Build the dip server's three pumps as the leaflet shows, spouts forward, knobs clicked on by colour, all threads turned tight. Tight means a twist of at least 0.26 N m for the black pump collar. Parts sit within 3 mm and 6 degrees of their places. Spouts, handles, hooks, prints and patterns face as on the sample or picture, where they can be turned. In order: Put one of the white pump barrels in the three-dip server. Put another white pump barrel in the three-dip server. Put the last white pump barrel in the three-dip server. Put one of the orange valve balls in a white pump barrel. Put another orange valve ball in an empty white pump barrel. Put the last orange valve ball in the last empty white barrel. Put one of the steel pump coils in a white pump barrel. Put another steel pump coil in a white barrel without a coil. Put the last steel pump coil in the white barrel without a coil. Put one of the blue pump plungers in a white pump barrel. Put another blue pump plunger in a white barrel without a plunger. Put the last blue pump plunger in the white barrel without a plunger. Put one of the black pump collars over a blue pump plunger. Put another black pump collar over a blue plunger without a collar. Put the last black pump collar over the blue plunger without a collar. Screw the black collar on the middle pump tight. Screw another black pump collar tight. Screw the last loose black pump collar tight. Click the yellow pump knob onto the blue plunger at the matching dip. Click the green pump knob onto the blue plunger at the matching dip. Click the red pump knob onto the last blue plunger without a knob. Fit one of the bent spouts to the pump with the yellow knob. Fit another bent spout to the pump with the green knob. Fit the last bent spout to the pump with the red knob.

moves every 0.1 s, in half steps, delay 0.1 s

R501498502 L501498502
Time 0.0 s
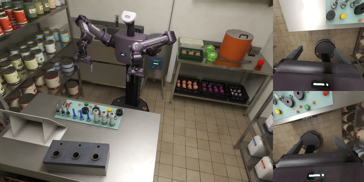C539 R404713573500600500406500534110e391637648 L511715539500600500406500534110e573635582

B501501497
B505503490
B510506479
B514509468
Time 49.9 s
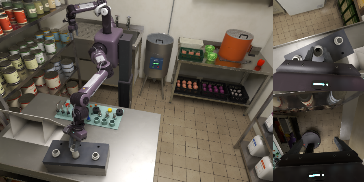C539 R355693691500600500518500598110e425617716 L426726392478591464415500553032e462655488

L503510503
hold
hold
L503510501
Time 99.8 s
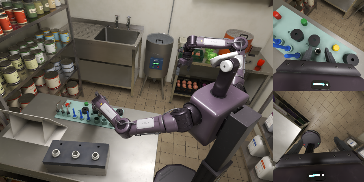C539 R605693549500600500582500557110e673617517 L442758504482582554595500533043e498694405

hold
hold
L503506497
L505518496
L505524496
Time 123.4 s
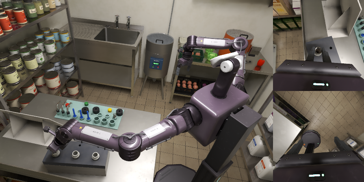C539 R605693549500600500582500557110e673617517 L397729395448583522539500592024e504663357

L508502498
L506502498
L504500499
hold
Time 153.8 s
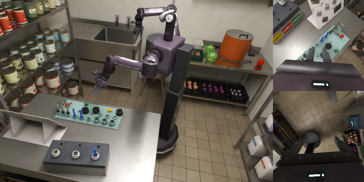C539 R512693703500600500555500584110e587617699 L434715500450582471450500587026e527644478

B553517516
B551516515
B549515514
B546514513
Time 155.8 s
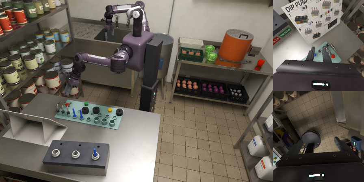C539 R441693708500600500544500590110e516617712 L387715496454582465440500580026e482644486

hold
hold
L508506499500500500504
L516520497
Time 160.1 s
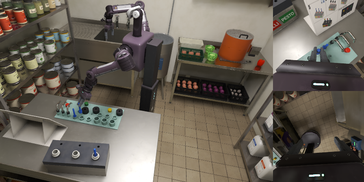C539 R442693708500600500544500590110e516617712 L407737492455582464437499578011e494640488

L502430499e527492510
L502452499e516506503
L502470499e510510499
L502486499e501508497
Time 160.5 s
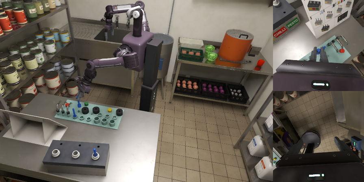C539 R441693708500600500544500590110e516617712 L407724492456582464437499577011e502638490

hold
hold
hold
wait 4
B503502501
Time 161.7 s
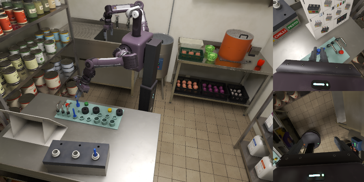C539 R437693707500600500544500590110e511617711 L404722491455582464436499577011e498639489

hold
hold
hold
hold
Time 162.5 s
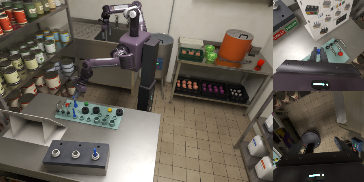C539 R434693706500600500544500590110e509617711 L400723490456582464436500577011e496639489

hold
L503496495
L498496482500498500500e502520493
L497496459500494500500e508530491
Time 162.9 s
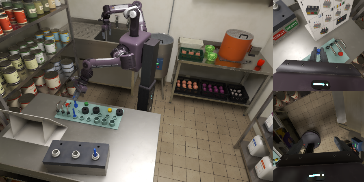C539 R435693706500600500544500590110e509617711 L401723490456582464436499577011e497639489

L498494429500490500500e510518497
L499490406500486500500e506504500
L499486395498484501500e502502499
R503500501 L498486391498484501500
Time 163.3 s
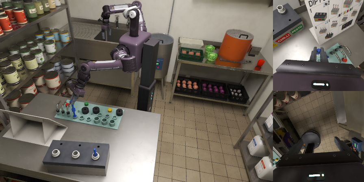C539 R434693706500600500544500590110e509617711 L400722475459582461431499572011e499643488

L496486392500484500500
L496488392500484500500
L498488391498484501500
L498486391498484501500
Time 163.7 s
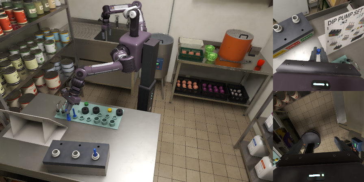C539 R434693706500600500544500590110e509617711 L399719451464582457423500563011e496643487

L498486391498484501500
L496486392498484501500
L496486392498484501500
L497486394498484501500
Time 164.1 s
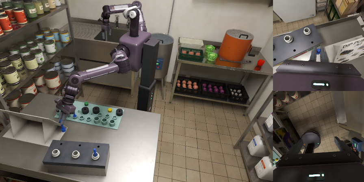C539 R434693706500600500544500590110e509617711 L398717426469582452416500554011e488644485

L497488396498484501500
L497490402498486501500e425512497
L498494417498488501500e427514501
L500500441498490501500
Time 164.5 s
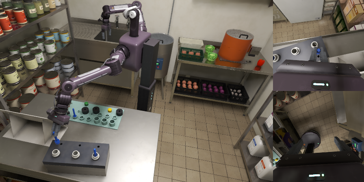C539 R434693706500600500544500590110e509617711 L397715403475582448410500543011e473647484

L502506468
L503506484500498500500
L504502494
hold
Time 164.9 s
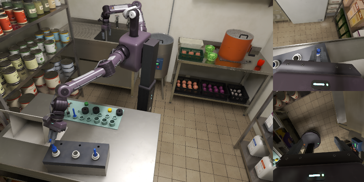C539 R434693706500600500544500590110e509617711 L397716394478582447408500539011e465650484

L503498501
hold
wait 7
L505502503
L507508502
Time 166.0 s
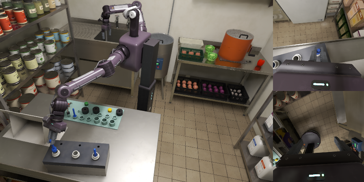C539 R434693706500600500544500590110e509617711 L397717394478582447408500539011e464650484

L505512503
L503514501
L503516501
L503518503
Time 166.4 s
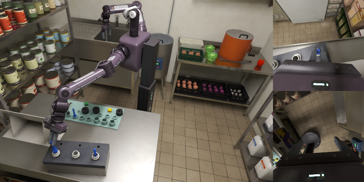C539 R434693706500600500544500590110e509617711 L397720394478582447408500539011e465651483

L503524503
L503530501
L503534501
L503534501
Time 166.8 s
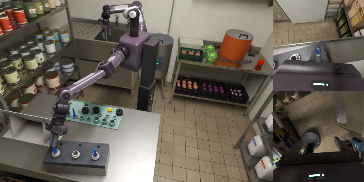C539 R435693707500600500544500590110e509617711 L397724394477581446408500539011e465653483

L503530501
L503524501
L503522503
L503524503
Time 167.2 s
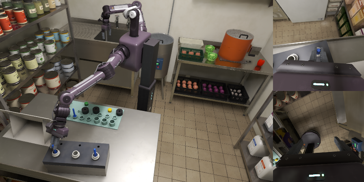C539 R434693706500600500544500590110e509617711 L397729394477582447408500539011e464655483

L503524501
L503528501
L503530501503500497500
hold
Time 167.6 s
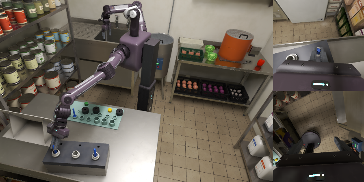C539 R435694707500600500544500590110e509617711 L398730394476581446408499539011e464656483

L500530500
hold
hold
L500522500
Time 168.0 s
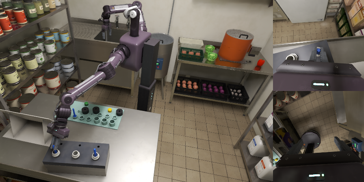C539 R435694707500600500544500590110e509617711 L398730394476580446408499539011e464656483

L500514500
L502508499
L503502501503500497515
L503500501
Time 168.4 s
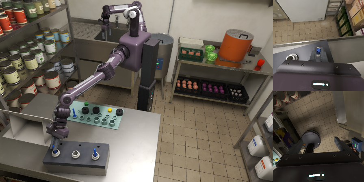C539 R434693706500600500544500590110e509617711 L397730394477582447408500539011e464655483

hold
hold
hold
L503498503
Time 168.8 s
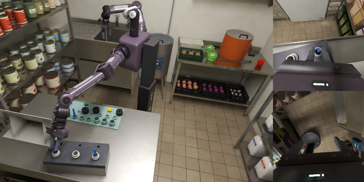C539 R434693706500600500544500590110e509617711 L397731393478582447408500539026e463655483

L503494503
L503484501
L504472501
L504458501
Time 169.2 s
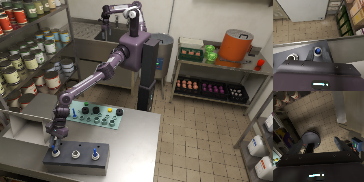C539 R434693706500600500544500590110e509617711 L397729394478582447408500539026e463655483

L504452505
L501464523500504500500
L500484544502508499504
L500500570503512497500
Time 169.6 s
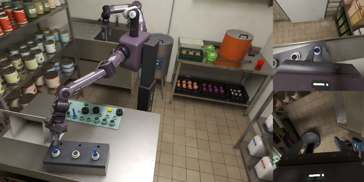C539 R434693706500600500544500590110e509617711 L397721398477583449409500541026e469650483

L500514589505516496500
L499520599507520496500
L500524601506520494500
L500526601506518494500
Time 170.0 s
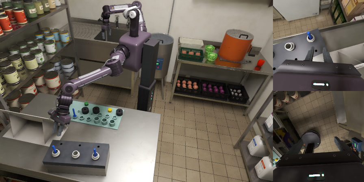C539 R434693706500600500544500590110e509617711 L396724416474585454415502552030e477647483

L498526602507518496500
L498526604507520496500
L500526603507520496500
L500524601505520496500
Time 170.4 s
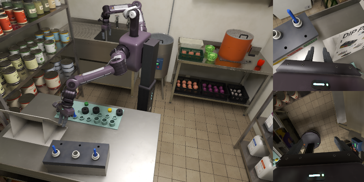C539 R434693706500600500544500590110e509617711 L395730439471588462423502564030e483646484

L500524601504520494500
L498526604506518494500
L498526602507518496500
L498526602507520496500
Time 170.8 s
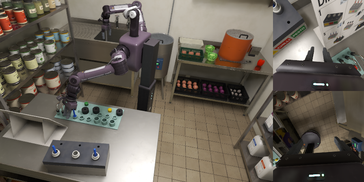C539 R434693706500600500544500590110e509617711 L394736462470590470433502574030e485646484

L500524601507520496500
L501524599506518494500
L502524590504516494500
L502524575503514497500
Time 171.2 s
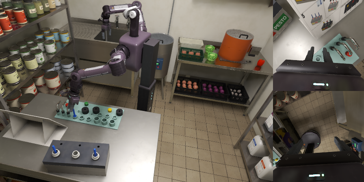C539 R434693706500600500544500590110e509617711 L393742484470593479445501583030e482647484

L500522557504510499500
L501518535504506499500
L503514516502504499500
L504508505
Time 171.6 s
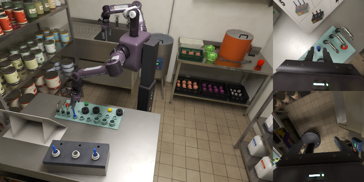C539 R434693706500600500544500590110e509617711 L393747494470594483451500587030e477648483

L503502503
hold
hold
hold
hold
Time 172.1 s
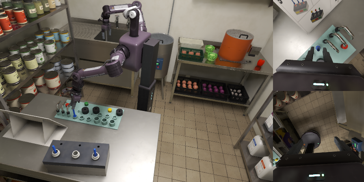C539 R434693706500600500544500590110e509617711 L393748495470594483451500587030e476649483

L502498499
hold
L502498499
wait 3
L503508501499502498500
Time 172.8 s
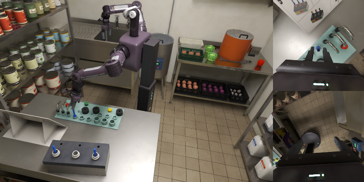C539 R434693706500600500544500590110e509617711 L393748494470594483451500587030e476649483

L503520503
L503534503
L503540501
L502536499
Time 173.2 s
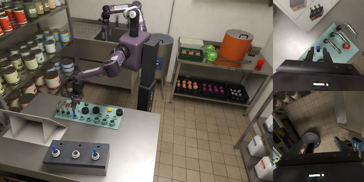C539 R434693706500600500544500590110e509617711 L393754495471594483452501588030e474649483

L503526501
L504512501
hold
hold
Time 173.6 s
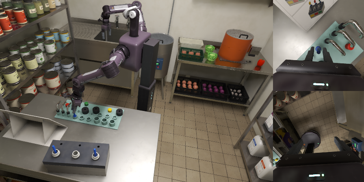C539 R434693706500600500544500590110e509617711 L393759495470594483452501588030e471651483

L503498501500500500477
hold
hold
hold
hold
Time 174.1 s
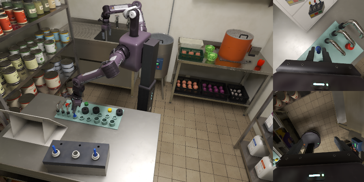C539 R434693706500600500544500590110e509617711 L393759495471594483452501588019e471651483

hold
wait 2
L502484499
L502466499
L503444497
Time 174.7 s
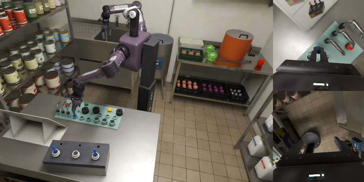C539 R434693706500600500544500590110e509617711 L393757495471594483452501588011e471650483

L508428487
L515426461500498500500
L523434436e557482507
L528446419500496500500
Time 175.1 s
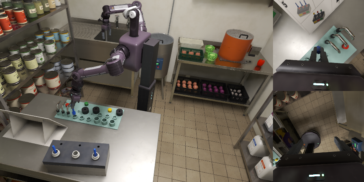C539 R434693706500600500544500590110e509617711 L394744491471594483451501587011e479646484

L529456410
L530466406500496500500
L530472406500496500500
L530474406500496500500
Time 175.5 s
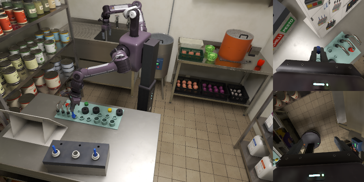C539 R434693706500600500544500590110e509617711 L400734471471594483449500586011e490643486

L532474405498496501500
L534474405498496501500
L534474405500494500500
L532474405
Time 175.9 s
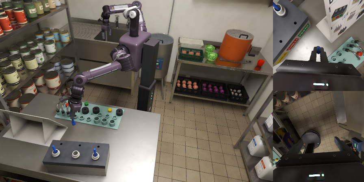C539 R434693706500600500544500590110e509617711 L407728450472594482447500585011e494640488

L532476405498496501500
L532476405498496501500
L533474407498496501500
L533474407500496500500
